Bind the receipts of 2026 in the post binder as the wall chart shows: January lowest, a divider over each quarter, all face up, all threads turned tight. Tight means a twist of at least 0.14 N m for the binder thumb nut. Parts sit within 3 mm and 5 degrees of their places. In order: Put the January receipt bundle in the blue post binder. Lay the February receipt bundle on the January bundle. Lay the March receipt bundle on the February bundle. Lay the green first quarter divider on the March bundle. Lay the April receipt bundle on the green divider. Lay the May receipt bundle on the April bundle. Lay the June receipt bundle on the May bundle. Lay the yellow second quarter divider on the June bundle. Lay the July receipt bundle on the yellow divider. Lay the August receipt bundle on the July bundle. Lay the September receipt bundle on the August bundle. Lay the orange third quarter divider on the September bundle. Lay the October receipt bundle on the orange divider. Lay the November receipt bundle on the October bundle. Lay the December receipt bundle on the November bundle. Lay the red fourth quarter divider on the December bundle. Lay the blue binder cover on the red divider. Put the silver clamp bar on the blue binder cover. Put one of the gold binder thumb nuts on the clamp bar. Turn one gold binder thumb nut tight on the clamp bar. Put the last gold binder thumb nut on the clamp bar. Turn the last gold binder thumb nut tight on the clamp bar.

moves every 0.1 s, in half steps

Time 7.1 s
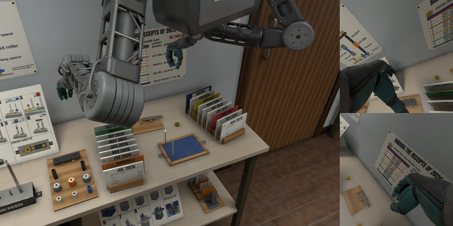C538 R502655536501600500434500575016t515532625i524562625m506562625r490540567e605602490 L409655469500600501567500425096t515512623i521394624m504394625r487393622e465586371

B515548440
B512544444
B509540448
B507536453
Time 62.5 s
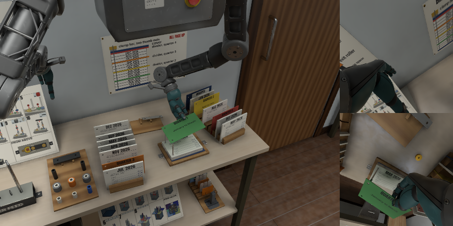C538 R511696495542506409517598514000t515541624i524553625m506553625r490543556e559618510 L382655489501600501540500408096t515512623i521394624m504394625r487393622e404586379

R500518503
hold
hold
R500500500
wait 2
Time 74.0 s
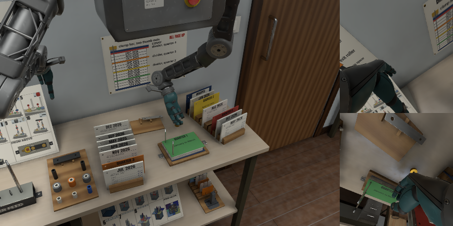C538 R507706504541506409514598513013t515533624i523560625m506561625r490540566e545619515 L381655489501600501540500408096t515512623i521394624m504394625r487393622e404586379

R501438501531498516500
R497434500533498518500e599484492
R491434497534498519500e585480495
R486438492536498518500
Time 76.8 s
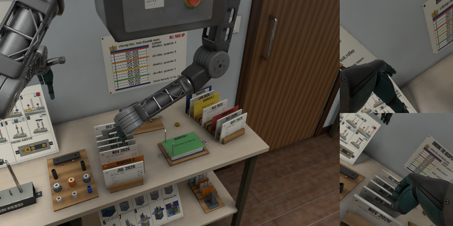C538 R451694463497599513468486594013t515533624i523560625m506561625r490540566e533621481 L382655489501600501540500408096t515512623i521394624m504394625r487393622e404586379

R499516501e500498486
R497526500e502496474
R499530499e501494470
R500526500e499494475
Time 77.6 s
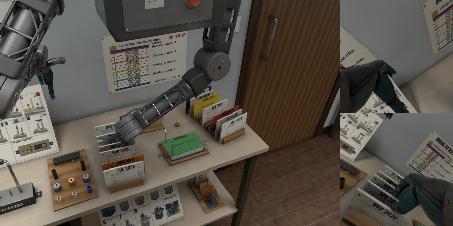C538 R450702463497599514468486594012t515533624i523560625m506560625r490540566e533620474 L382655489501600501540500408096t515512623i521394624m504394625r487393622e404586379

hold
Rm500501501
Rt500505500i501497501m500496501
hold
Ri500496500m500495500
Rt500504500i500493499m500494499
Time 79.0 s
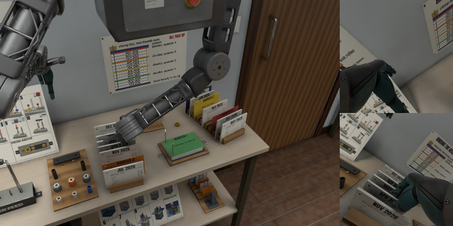C538 R450702463497599514468486594000t515539624i523555625m506554625r490540562e533620474 L382655489501600501540500408096t515512623i521394624m504394625r487393622e404586379

R500500500r500500497
hold
Rr500501497
R500496500
R500478500
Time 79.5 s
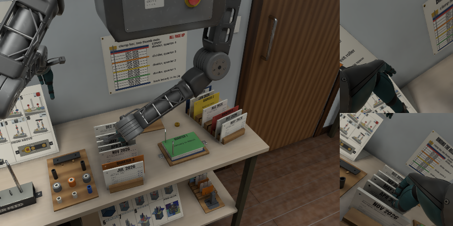C538 R450702464497599514468486594000t514539624i523555625m505554625r490541558e533620474 L382655489501600501540500408096t515512623i521394624m504394625r487393622e404586379

R500454500r500501498
R500422500
R500396500
R500382500
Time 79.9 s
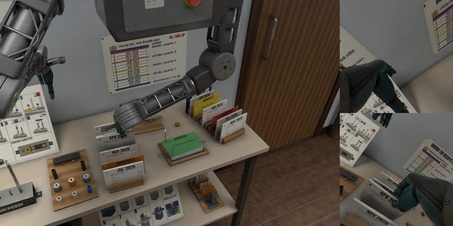C538 R450687463497599513468486594000t515539624i523555625m505554625r490542556e538620475 L382655489501600501540500408096t515512623i521394624m504394625r487393622e404586379

R506390503499500499500e524502507
R522426512487500493500e531504516
R539464526476500488500
R552492536469502484500t502522491r500501500
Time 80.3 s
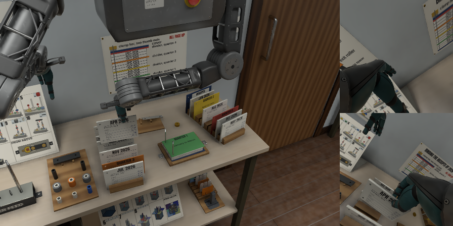C538 R454672465501600504467496594000t515539624i523555625m505554625r490542556e546621478 L381655489501600501540500408096t515512623i521394624m504394625r487393622e404586379

R555500536464502482500
R556504534461502483500
R557506535461502483500
R557506535463502484500e547494529
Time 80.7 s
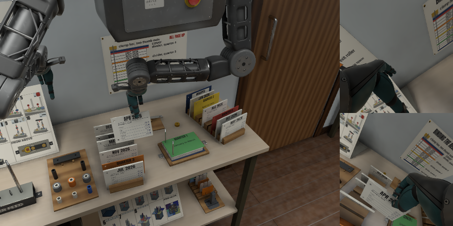C538 R466672472513597478470525592000t515539624i523555625m505554625r490543556e557620482 L382655489501600501540500408096t515512623i521394624m504394625r487393622e404586379

R556506537463500484500
R556508537463500484500
R555510536461500483500
R552514533461502483500
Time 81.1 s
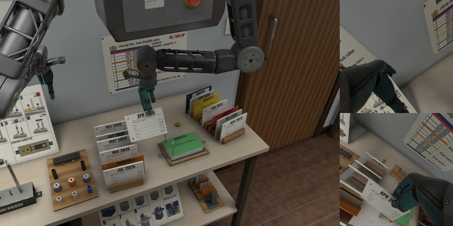C538 R478673478523586454475551582000t515539624i522555625m505554625r490543556e565619488 L382655489501600501540500408096t515512623i521394624m504394625r487393622e404586379

R549516533463502481500
R549520530463502481500
R549524530463500481500
R546528530461500483500
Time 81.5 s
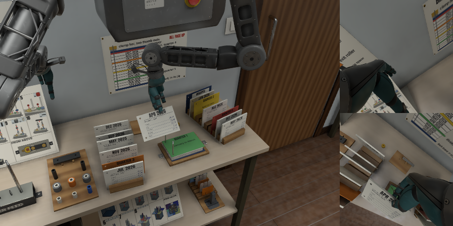C538 R487676482531569435482571568000t515539624i522555625m505553625r490543556e569618491 L381655489501600501540500408096t515512623i521394624m504394625r487393622e404586379

R545530529461502483500t501522491i499488495
R543532527464502482500
R544534526464500482500
R544536526463500481500
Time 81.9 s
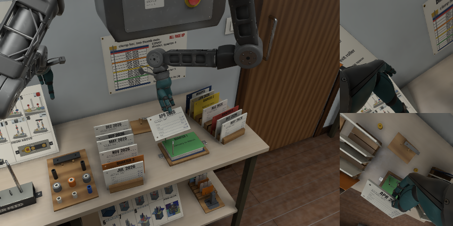C538 R497681487537546419493588547000t514538624i524554625m505553625r490543556e568618495 L382655489501600501540500408096t515512623i521394624m504394625r487393622e404586379

R544536526463502481500
R542536523464502482500
R540540522466500484500
R533548520471500487500
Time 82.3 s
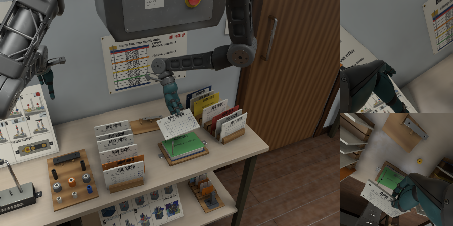C538 R507688492541515410506598519000t514538624i524554625m505553625r490543556e562619500 L382655489501600501540500408096t515512623i521394624m504394625r487393622e404586379

R526550516479500491500
R516536507489500495500
hold
hold
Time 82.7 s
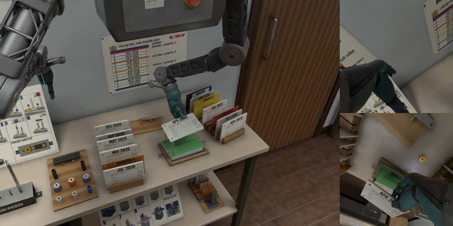C538 R510695494541503409511599508000t514538624i524554625m505553625r490543556e557620503 L382655489501600501540500408096t515512623i521394624m504394625r487393622e404586379

hold
R500504500498498496500
R501508499493498493500
R500508497494498494500
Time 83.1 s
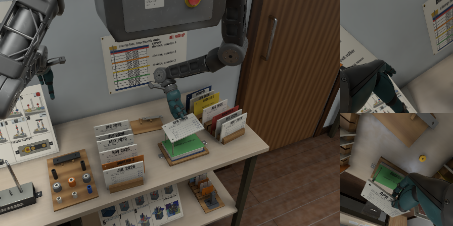C538 R510696494542501409513599507000t514538624i524554625m505553625r490543556e555620504 L382655489501600501540500408096t515512623i521394624m504394625r487393622e404586379

R501506499
R501508499
R499512501
R499516501
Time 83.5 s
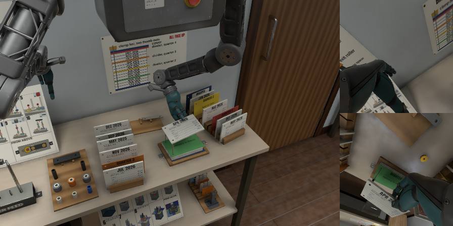C538 R511697494542499409514599506000t514538624i524554625m505553625r490543556e553621504 L382655489501600501540500408096t515512623i521394624m504394625r487393622e404586379

R500518503
R500512503
R499504501
hold
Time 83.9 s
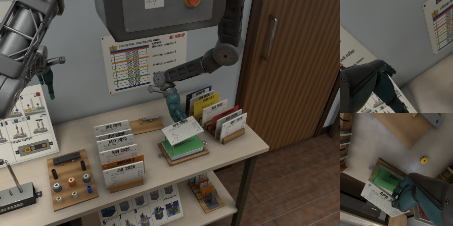C538 R510700494542499409514599506000t514538624i524554625m505553625r490543556e552621505 L382655489501600501540500408096t515512623i521394624m504394625r487393622e404586379

hold
R500528500e481500515
R500556500t501517493i497491496m500492496e460498531
R499560501t500506498i499497499m500497499e450498529
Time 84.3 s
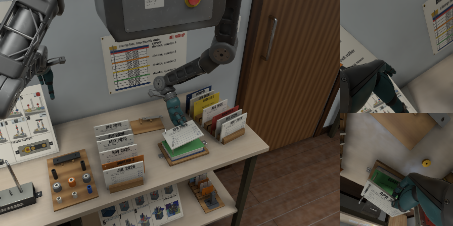C538 R510705494542499409514599505001t514538624i524554625m505553625r490543556e548621508 L382655489501600500540500408096t515512623i521394624m504394625r487393622e404586379

R500546503t500499500i500501500m500501500
R501526499t500497500i501504500m500503500
Rt500496500i501505500m500505500
hold
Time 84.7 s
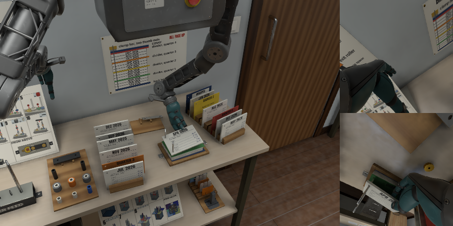C538 R510711494542499409514599505007t514535624i525557625m504557625r490543556e542620509 L382655489501600501540500408096t515512623i521394624m504394625r487393622e404586379

hold
hold
hold
R497500509
R493498516
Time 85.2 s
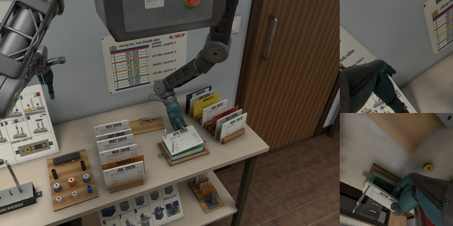C538 R510711494542499409514599506011t514533624i525559625m505559626r490543556e542620510 L382655489501600501540500408096t515512623i521394624m504394625r487393622e404586379

R489496526
R487494529
R485484533
R485474533i499501500m500501500r500499503
